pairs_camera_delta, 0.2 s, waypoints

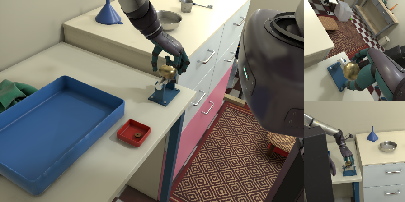R 51 -105 941, -8 79 61, 100 7 4, 65, tips 15 7 124, 24 87 125, 7 86 125, -10 40 66, -21 39 60. Camera 1373, 7 -79 -61

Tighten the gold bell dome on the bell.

position x=+0 y=-1 z=-1 rotation rx=+2.5 ry=-26.7 rz=-20.9 grip=+1 thumb thumb_x=+0 thumb_y=+0 thumb_z=+0 index index_x=+0 index_y=+1 index_z=+0 middle middle_x=+0 middle_y=+1 middle_z=+0 ring ring_x=+0 ring_y=+0 ring_z=+0 little little_x=+0 little_y=+0 little_z=+0
